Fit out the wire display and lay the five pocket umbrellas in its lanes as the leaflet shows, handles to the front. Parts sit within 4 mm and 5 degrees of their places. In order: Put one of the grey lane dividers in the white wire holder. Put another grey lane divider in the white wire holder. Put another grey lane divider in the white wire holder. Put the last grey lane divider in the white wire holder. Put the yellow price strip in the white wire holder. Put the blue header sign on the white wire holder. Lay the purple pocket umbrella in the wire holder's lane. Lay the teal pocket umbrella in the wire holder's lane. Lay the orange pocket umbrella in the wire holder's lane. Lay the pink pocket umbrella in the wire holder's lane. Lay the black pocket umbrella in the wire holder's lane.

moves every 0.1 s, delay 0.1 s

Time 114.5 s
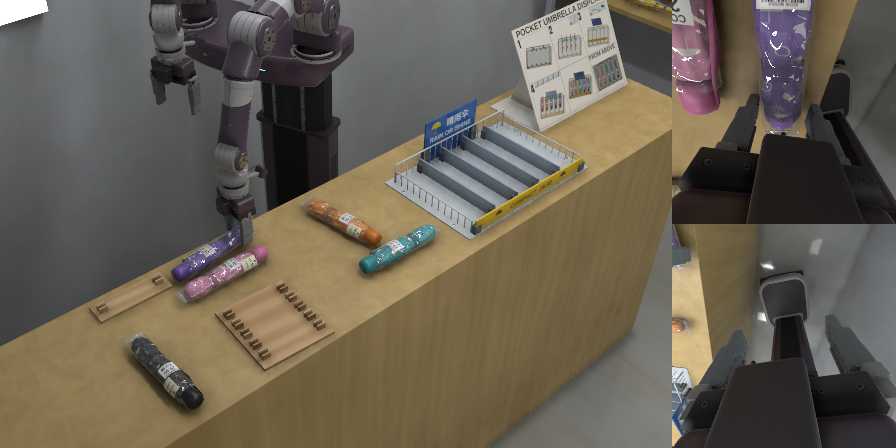C539 R401773695500600501412500547094e401660737 L438830641500600501438499579050e452710668

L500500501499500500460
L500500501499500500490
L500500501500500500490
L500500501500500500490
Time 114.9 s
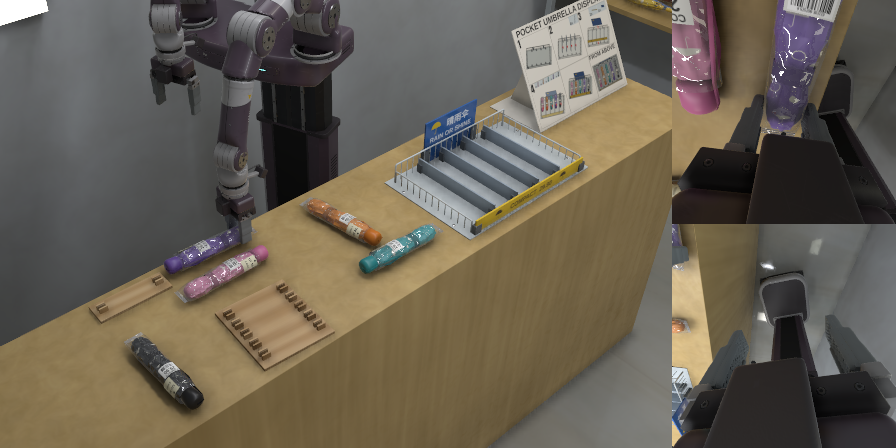C539 R401773695500600501412500547094e401660737 L438830641500600500438500579047e452710668

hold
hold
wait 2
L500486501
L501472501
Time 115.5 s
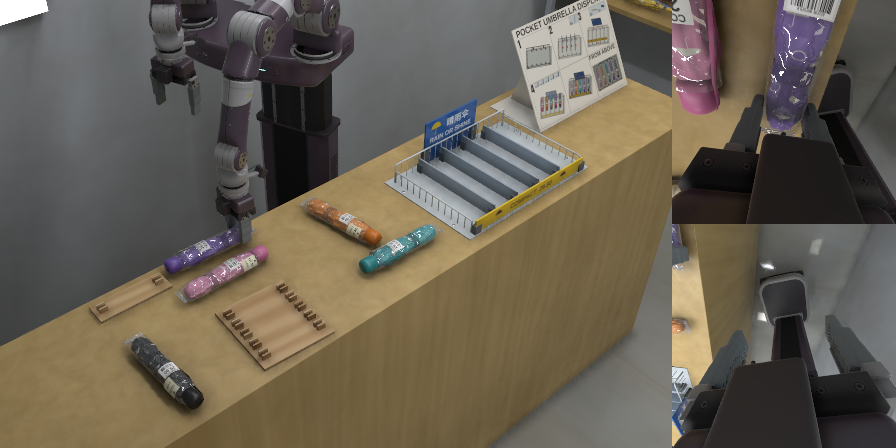C539 R401773695500600501412500547094e401660737 L438830641500600500438500579047e452710668

L501459501
L503452503500499500500
L512451504500497500500
L523456506500494500500
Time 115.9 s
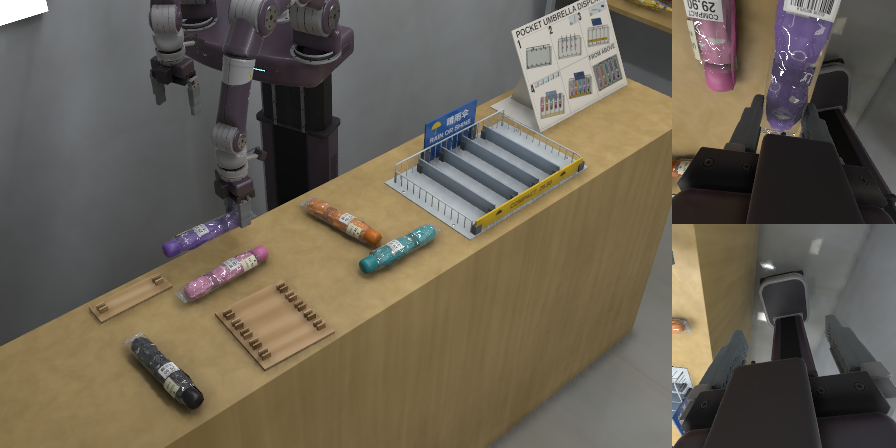C539 R401773695500600501412500547094e401660737 L439815642501600500438500578047e454696672

L539466509500491500500
L552476512501488500500
L560482514501486500500
L563486515500485500500
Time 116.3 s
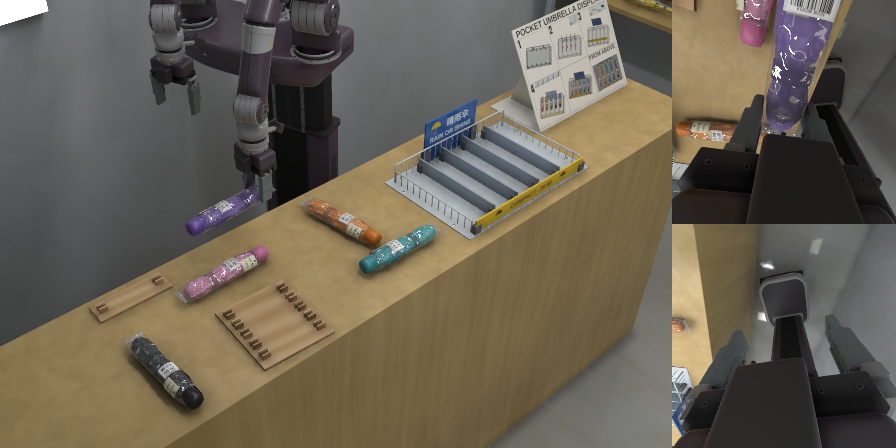C539 R401773695500600501412500547094e401660737 L454800645500600500428500570047e466682677

L565487516500484499500
L565488516500484499500
L564489518500485499500
L563489520500485499500
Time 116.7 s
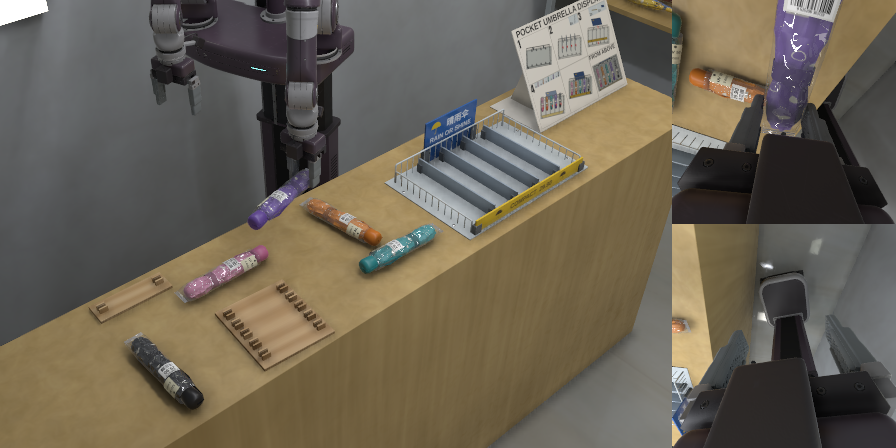C539 R401773695500600501412500547094e401660737 L482795651499600501414499551047e483675681

L563490522500484499500
L562492524500484498500
L562493527500484498500
L561494529500485499500
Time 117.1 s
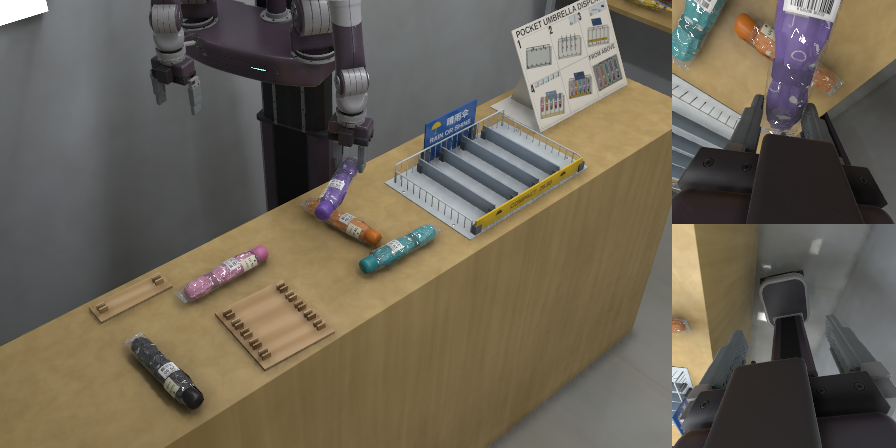C539 R401773695500600501412500547094e401660737 L509792659499600501405499530047e500671687

L561495531500484499500
L559497532500484498500
L559498534500484498500
L558498535500485499500
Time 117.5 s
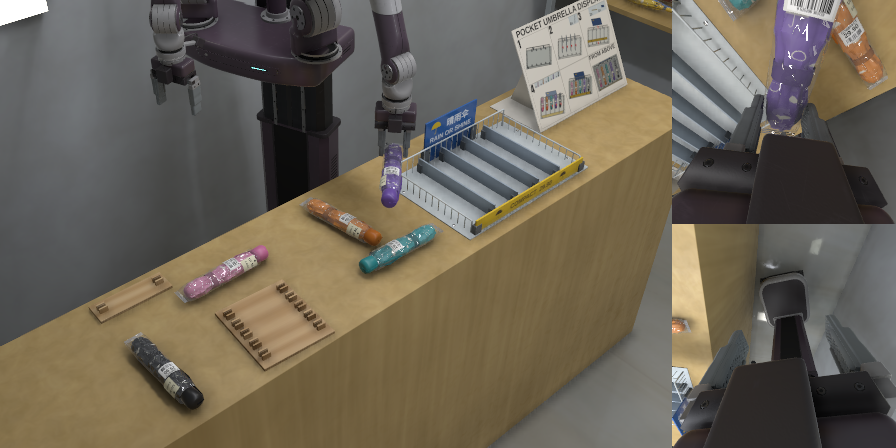C539 R401773695500600501412500547094e401660737 L534790671499600500400499507047e515671695

L557499536500484499500
L556500538501484498500
L556500539501484498500
L556501539500484499500
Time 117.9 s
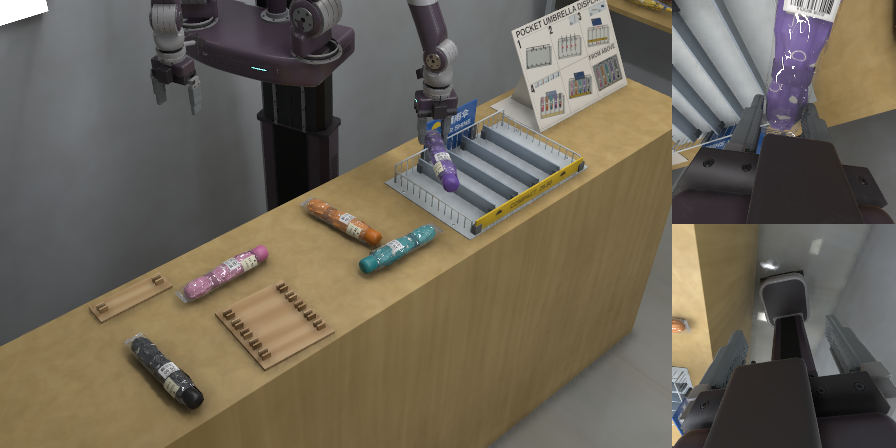C539 R401773695500600501412500547094e401660737 L559791685498600500401499484047e529674704

L555501538500485499500
L555501538500485498500
L556501539500484498500
L555501539500484498500
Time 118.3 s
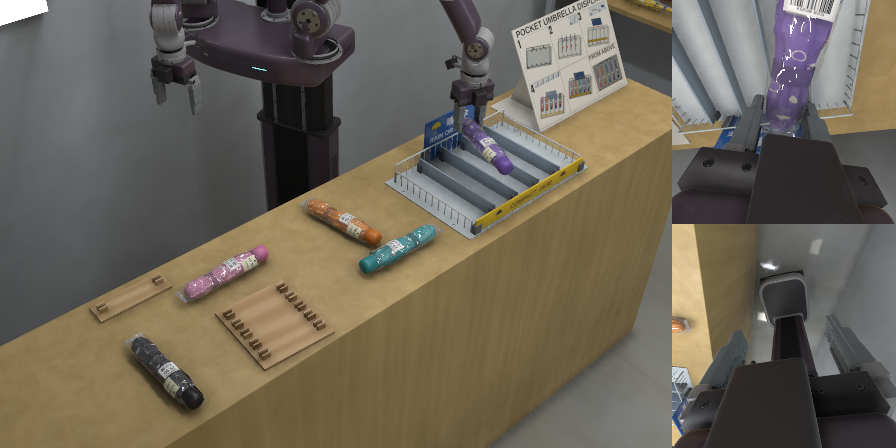C539 R401772695500600501412500547094e401660737 L583792701498600500408498461047e541681714

L552501537500485498500
L547500533500486498500
L536500526500489498500
L525499518500493498500
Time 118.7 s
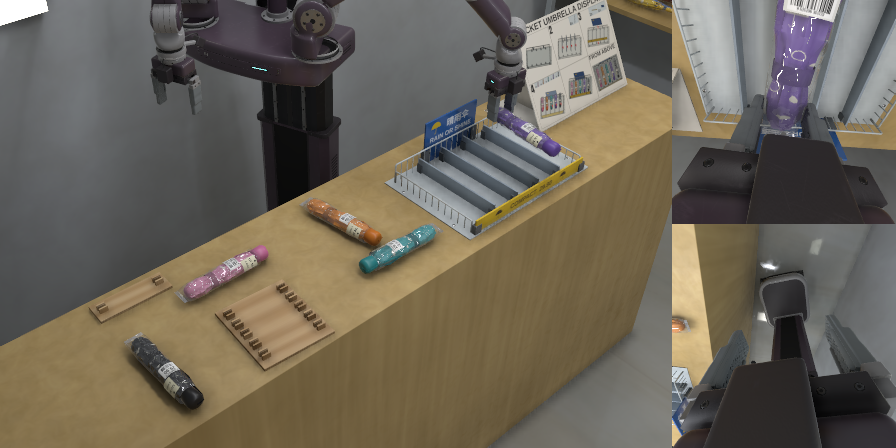C539 R401772695500600501412500547094e401660737 L605793716498600500419499442047e553692722

L513498509
L503498503500499499500
hold
hold
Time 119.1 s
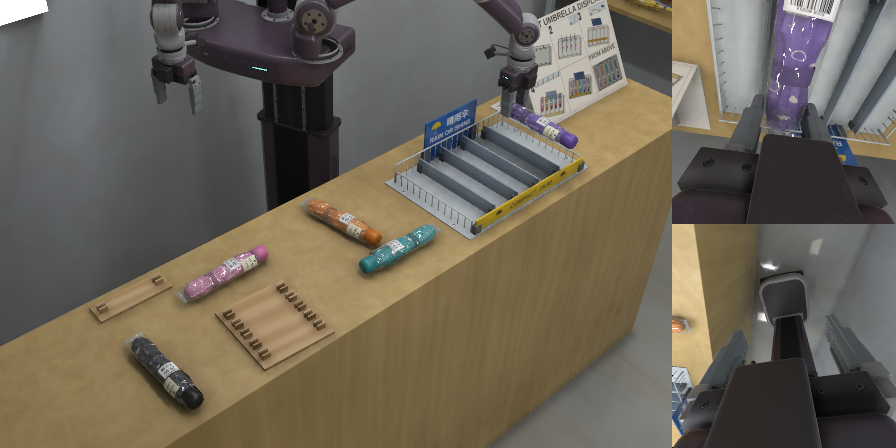C539 R401772696500600501412500547094e401660737 L612793720499600501423500437047e556696725

hold
hold
L499498500499500499500
hold
hold
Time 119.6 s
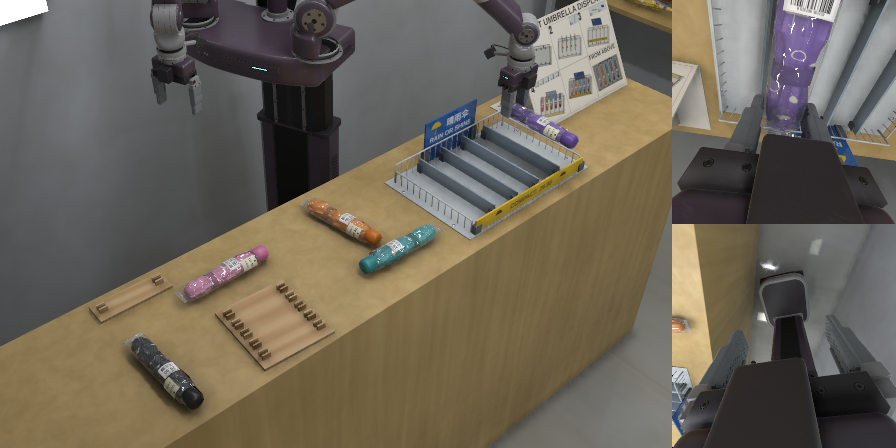C539 R401772695500600501412499547094e401660737 L612793720500600500423500437047e556696725

L492503507
L486509515
L481515522499500499500
L479518525
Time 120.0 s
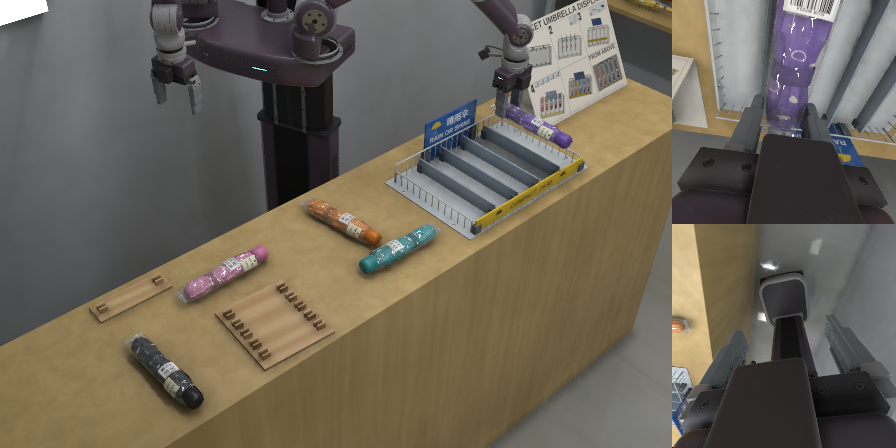C539 R401772695500600501412499547094e401660737 L609796724500600500423500437047e555695727

L480522523499500500500
L485525517499500500500
L491529510499500499500
L495531504
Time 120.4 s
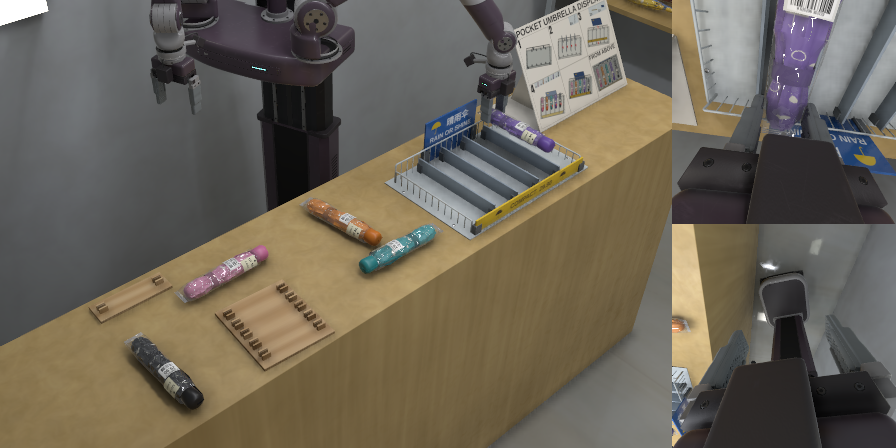C539 R401772696500600501412500547094e401660737 L602807733500600499423499437047e555697732

L498530501
L499530500
L499526500
L498520500
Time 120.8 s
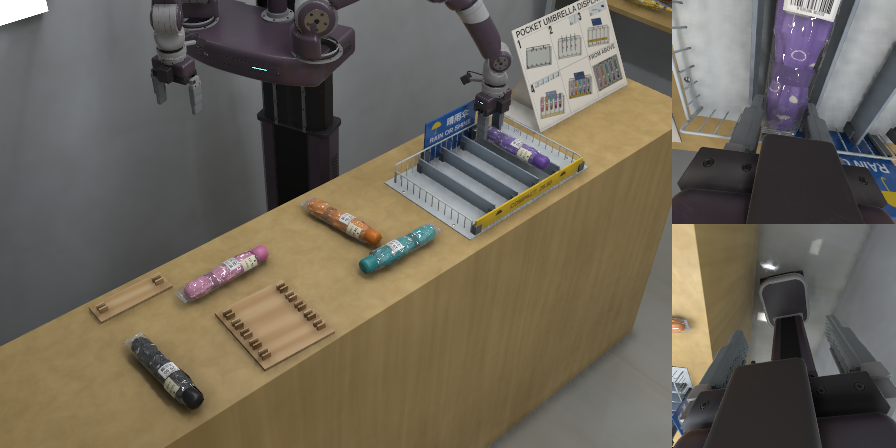C539 R401772695500600501412499547094e401660737 L602821734500600499423499436047e558708733

L498510500
hold
L499498500
hold
L500499500
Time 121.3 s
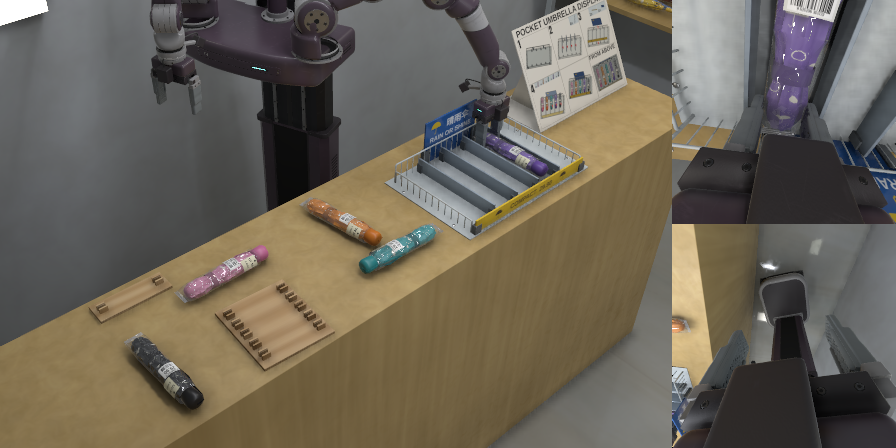C539 R401772695500600501412499547094e401660737 L601825734501600499423500437047e559712733

L500503500
L499507500
L498506500
L498504500
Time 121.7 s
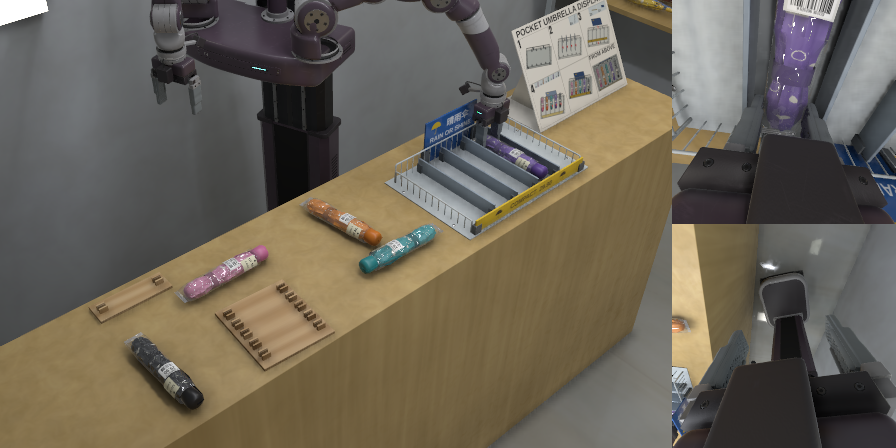C539 R401772695500600501412499547094e401660737 L602828734501600499423500436047e559714733

hold
L499500500500501500510
L499500500500500500506
hold
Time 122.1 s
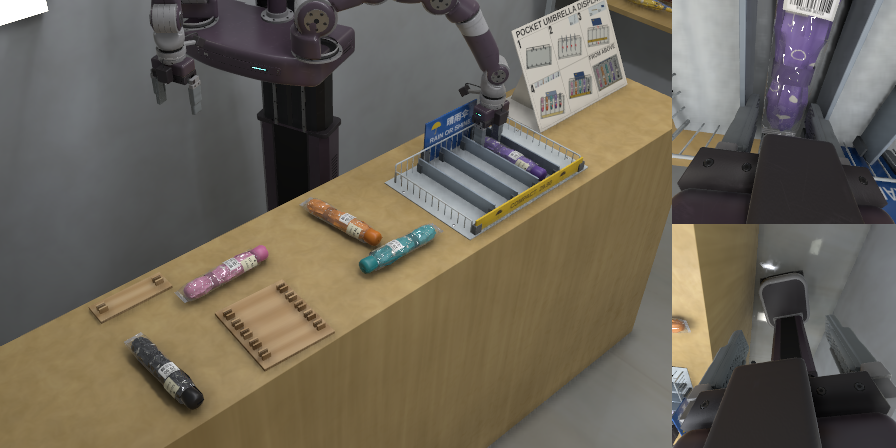C539 R401772695500600501412500547094e401660737 L601829734500600499422500437054e560716733

hold
L499499500
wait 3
L499486500
L499471500
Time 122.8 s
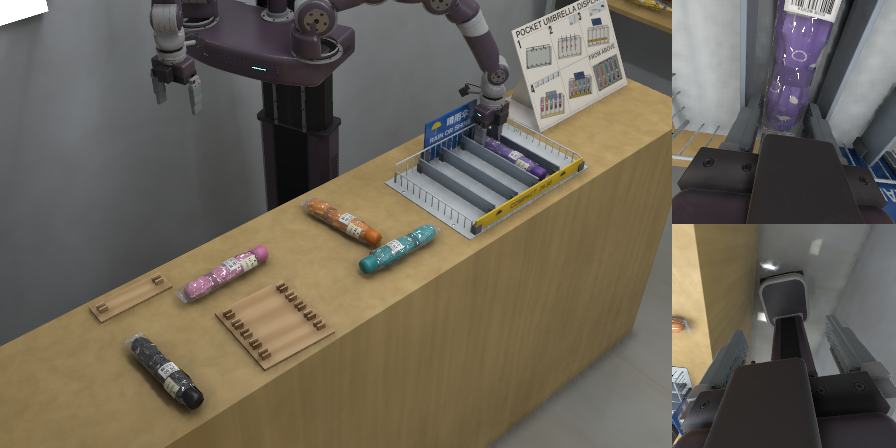C539 R401772695500600501412499547094e401660737 L601829734500600499423500437053e560716733

L498458499500501500500
L495453495501503501500
L489457483501508501500
L482466469500514501527
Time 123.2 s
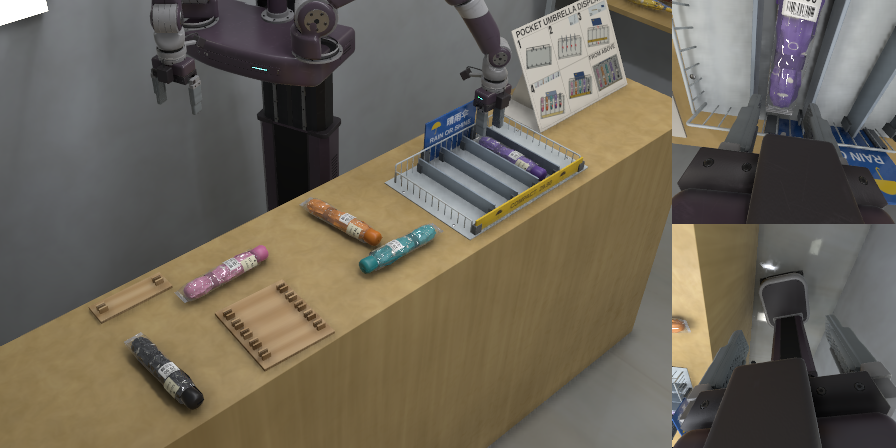C539 R401772696500600501412499547094e401660737 L601813733501600499421500438053e556702733

L475478455500521501500
L469486445501525501500
L468490441501526501500
L467491441500527501500
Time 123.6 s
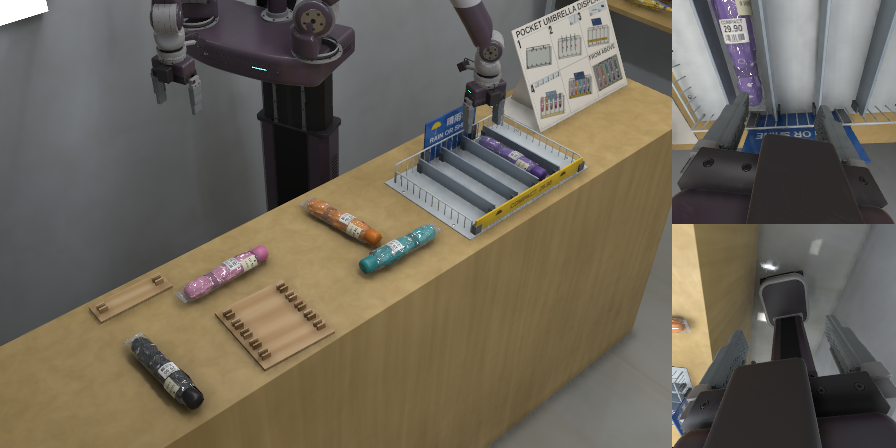C539 R401772696500600501412499547094e401660737 L591803716501600500407501462080e549690721

L466491442499527501500
L466491441499528501500
L467491441499527501500
L466491441499527501500
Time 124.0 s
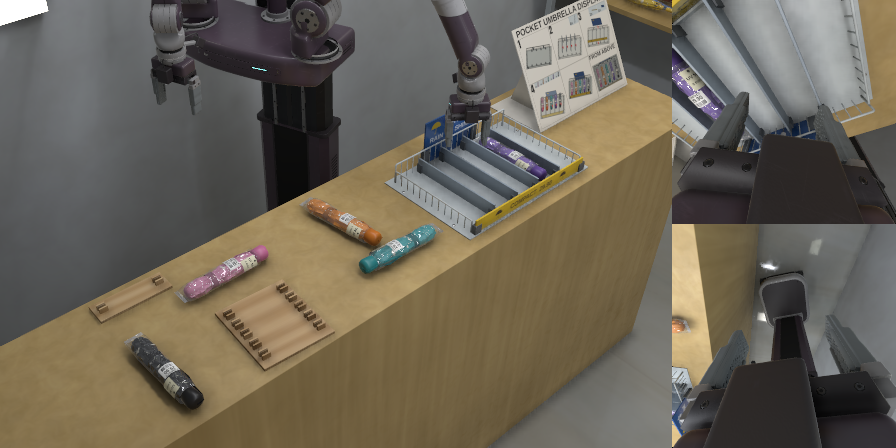C539 R401773695500600501412499547094e401660737 L577800691501600501400501502080e541685706

L466491441499527501500
L467490441499527501500
L467490440499528501500
L467491443499527501500
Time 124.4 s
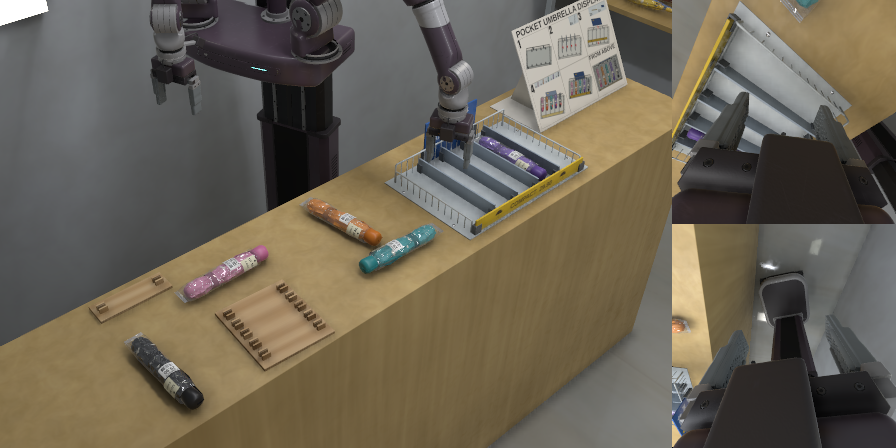C539 R401773695500600501412499547094e401660737 L563796665500600501409500541080e531683692

L468492446499525501500
L471492450499523501500
L477493461499519500500
L484495473499513500500
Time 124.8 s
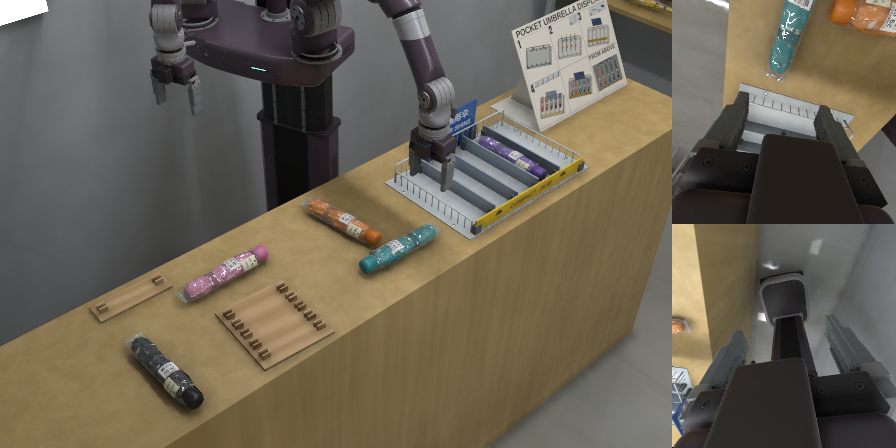C539 R401773695500600501412499547094e401660737 L550793642500600501430499571080e522685680

L491497487499507501500
L497499497
L500499501499500500500
hold
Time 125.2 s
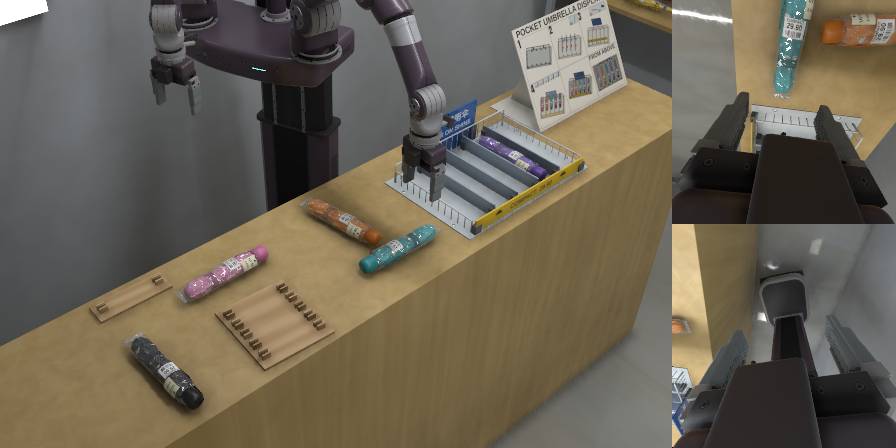C539 R401773695500600501412499547094e401660737 L545792635500600501439499580080e519686677

L499498501
hold
hold
hold
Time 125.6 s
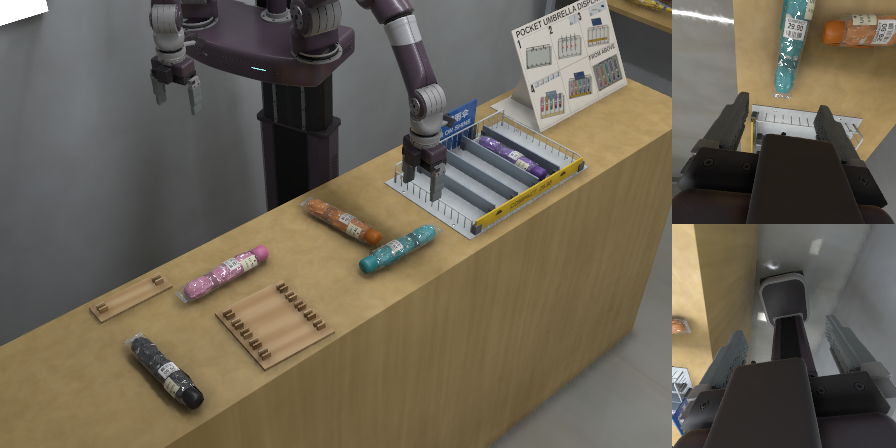C539 R401773695500600501412499547094e401660737 L545792635500600500439500579080e519686677

L500499503
hold
hold
hold
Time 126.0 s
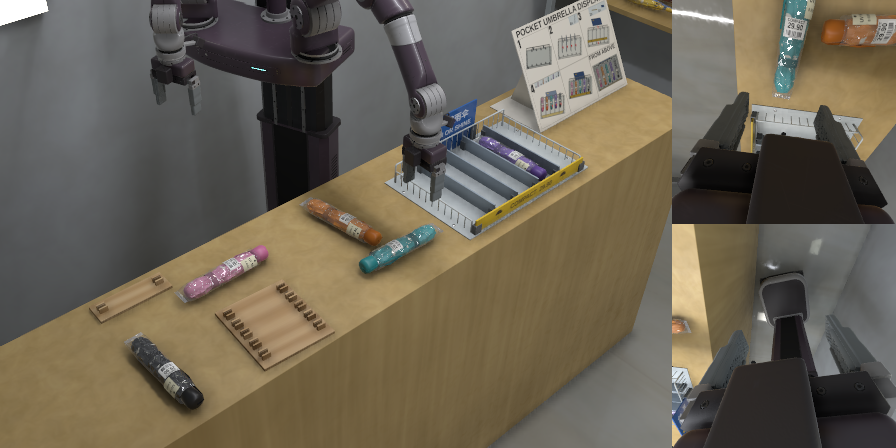C539 R401773695500600501412499547094e401660737 L546792635500600500439500579080e519686677

L494507498500500500485
L488517494
L483527489
L481534487
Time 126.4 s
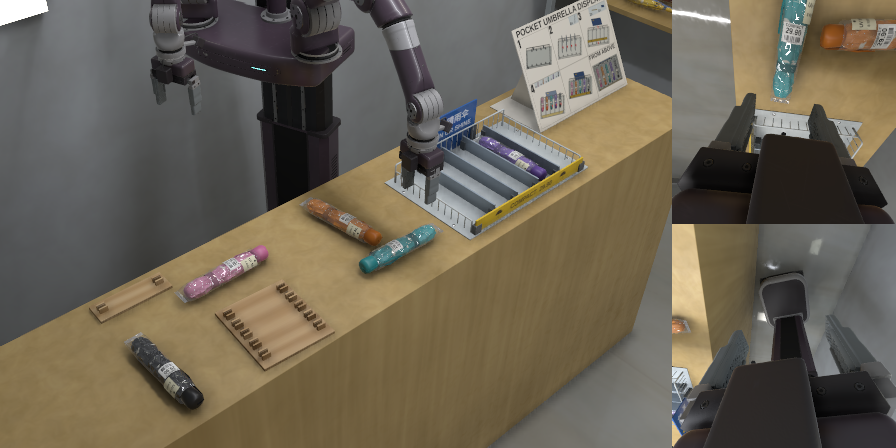C539 R401773695500600501412500547094e401660737 L543795634500600500439500579065e518688675

L482536489
L485534492
L489531495
L493528497
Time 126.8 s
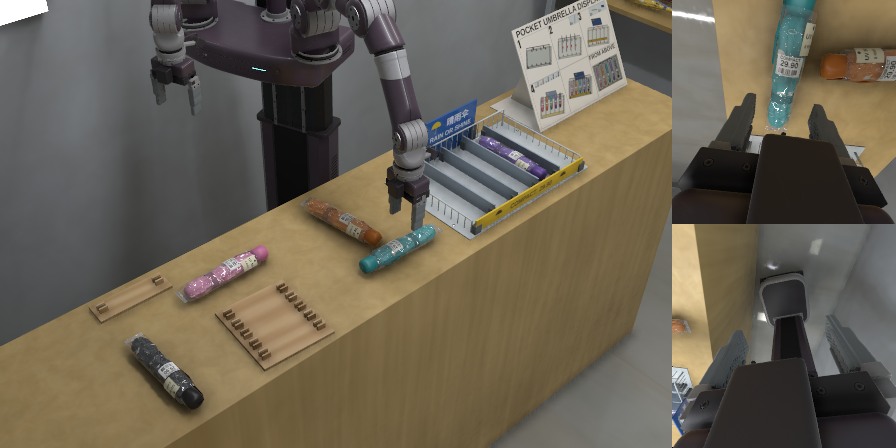C539 R401773695500600501412499547094e401660737 L536811628500600501439499579065e516700668

L497528499
L499528501
L500524501
L500520501
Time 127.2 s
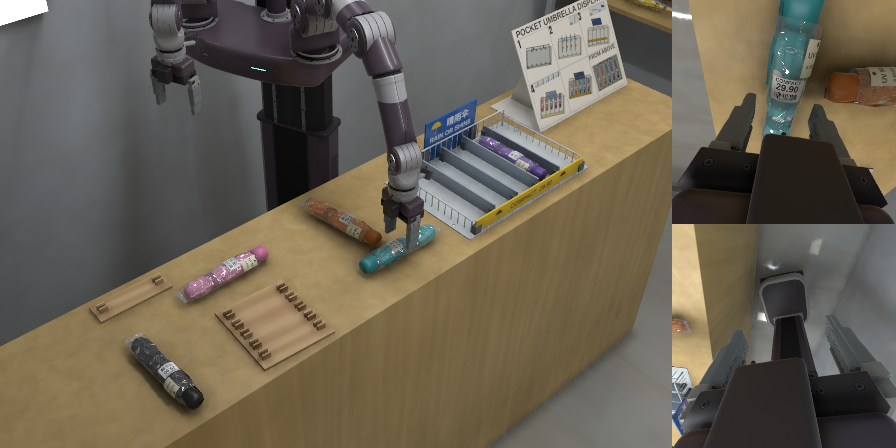C539 R401773695500600501412500547094e401660737 L534824627500600501439499579065e517711665

L499512501
L499504502
hold
hold
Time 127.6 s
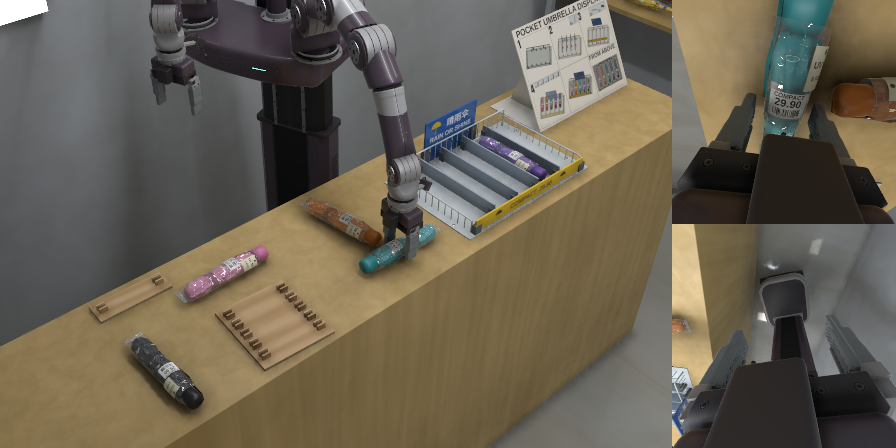C539 R401773695500600501412499547094e401660737 L534830627500600501439499579065e517716664

hold
L500499501500500500460
L500499501500500500460
L500499501500500500460
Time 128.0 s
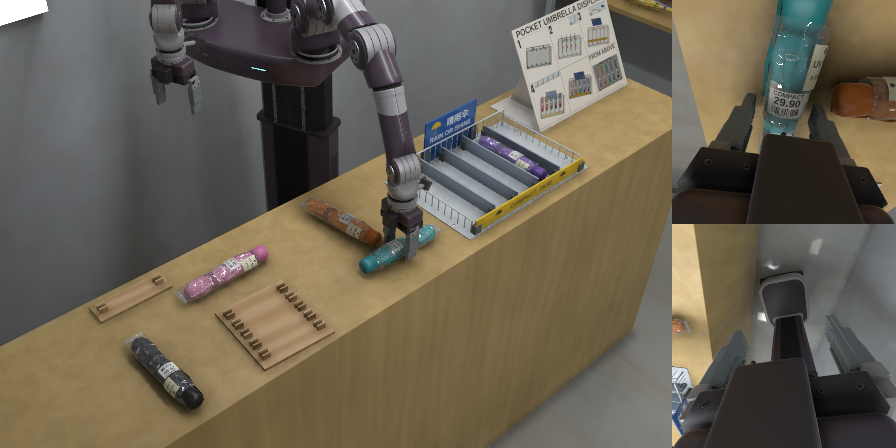C539 R401773695500600501412499547094e401660737 L534830627500600501439500579059e517716664

L499499501500500500490
L499499501500500500490
L499499501500500500490
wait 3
L500499502
hold
hold
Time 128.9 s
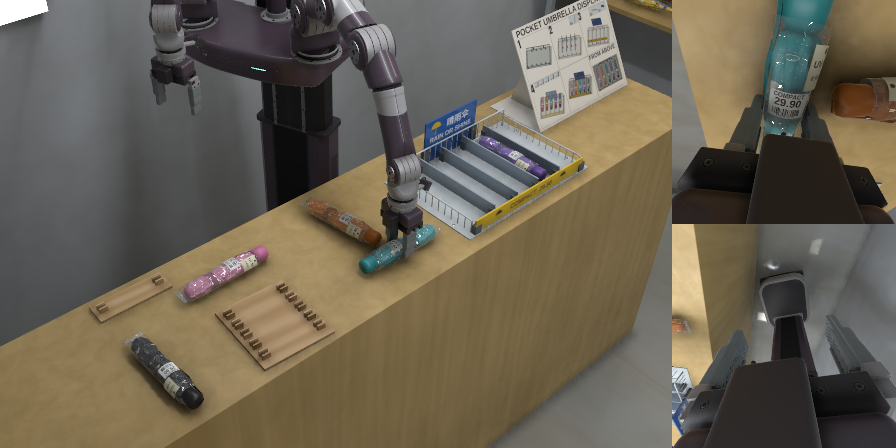C539 R401773695500600501412499547094e401660737 L534830627500600501439499579047e517716664

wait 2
L500487501
L501473503500499500500
L506463510500495500500
L512461519500490500500
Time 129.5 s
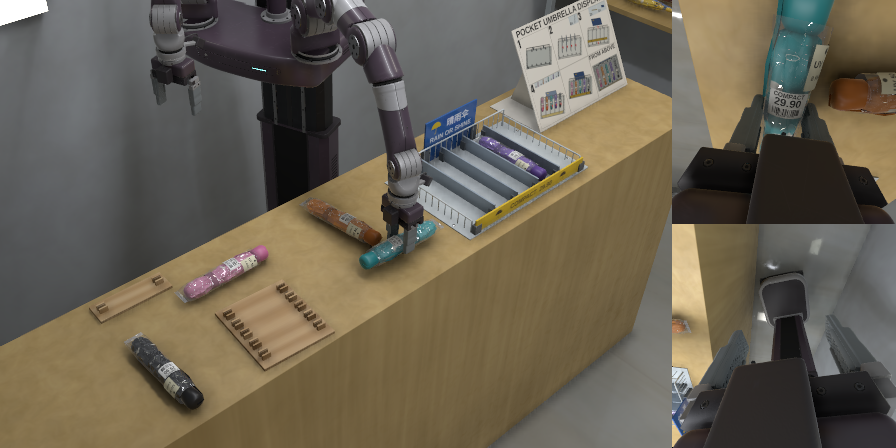C539 R401773695500600501412499547094e401660737 L535825627500600500439500579047e517711665

L522467531500483500500
L531476541500478500500
L536482548501474500500
L537484550501472500500
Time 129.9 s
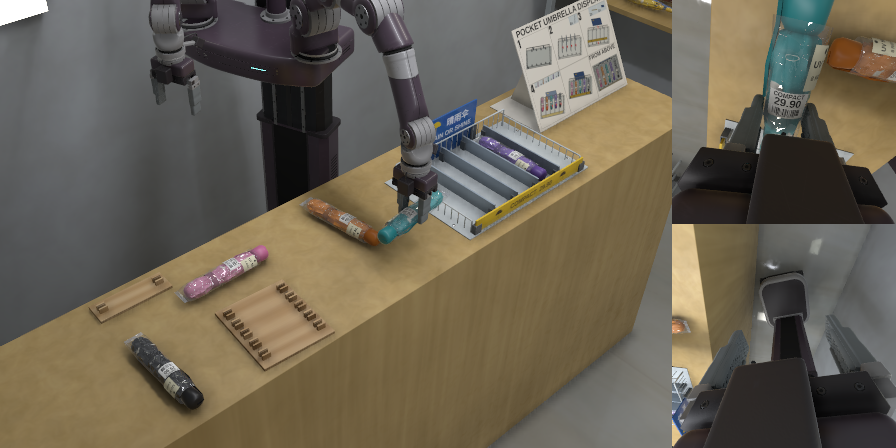C539 R401773695500600501412500547094e401660737 L544812639500600499422500563047e522698673

L537485550501472500500
L537485552501471500500
L537485552501471500500
L537485551500472499500
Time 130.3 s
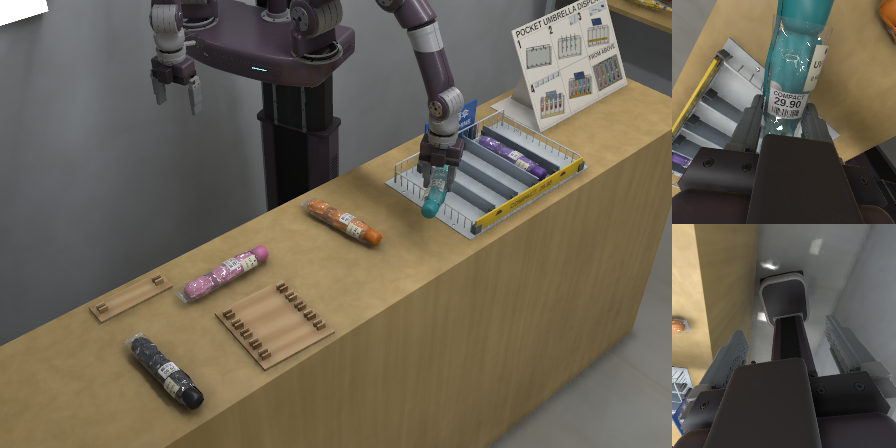C539 R401773695500600501412499547094e401660737 L560806660499600500403499525047e532691687

L537485551501472499500
L538484551501472500500
L538485551501471500500
L537486551501472499500
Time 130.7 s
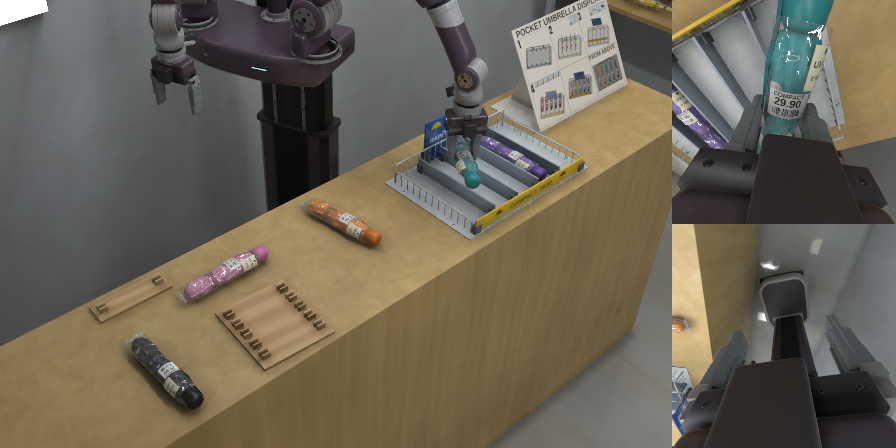C539 R401773695500600501412500547094e401660737 L577800681499600500401499483047e540687701

L534486548501474499500
L531487544501476499500
L524489533501481499500
L516492523500487500500
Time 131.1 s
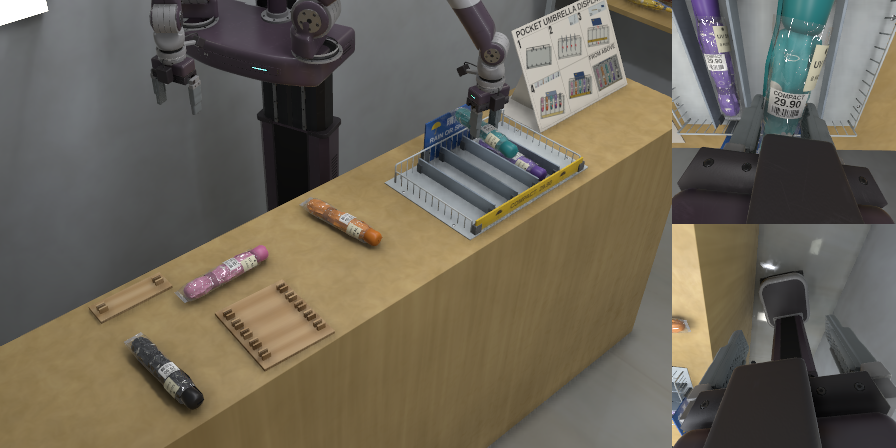C539 R401772695500600501412500547094e401660737 L592794701499600500415499447047e546686714

L508495512500493500500
hold
L499499501
hold
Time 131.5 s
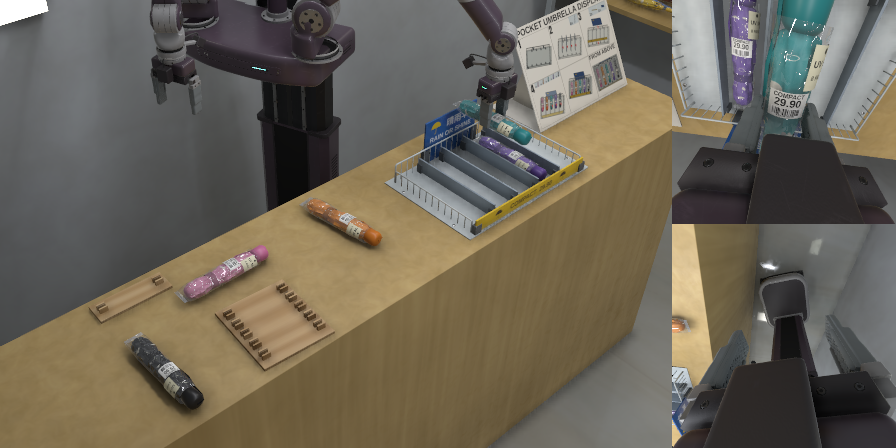C539 R401772695500600501412499547094e401660737 L597793707499600500422499437047e548687717

hold
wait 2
L498499500
hold
hold
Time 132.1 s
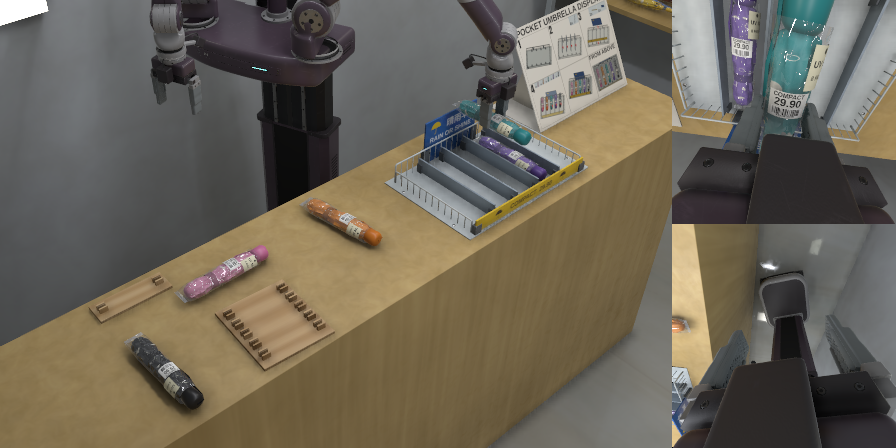C539 R401772695500600501412499547094e401660737 L597793707499600500422499437047e548687717

L499498500
hold
L500503500
L501513498
L502523496
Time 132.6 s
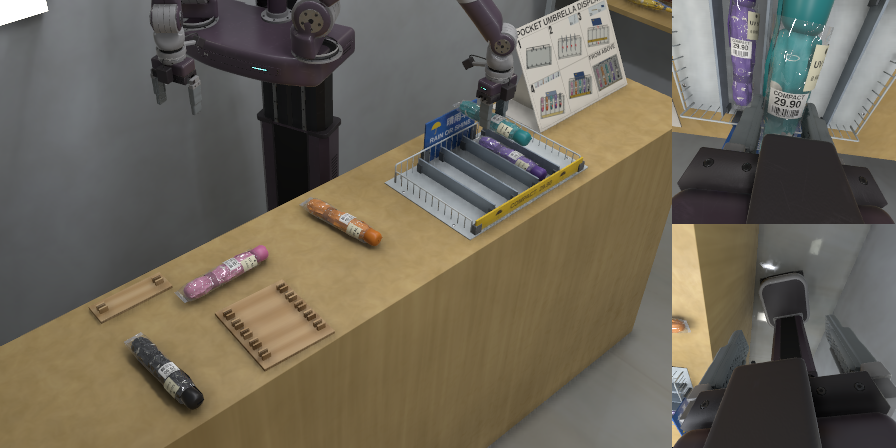C539 R401772695500600501412499547094e401660737 L597794707499600500422499437047e549688717

L502531496
L502535497500500499500
L500535499
L499533500
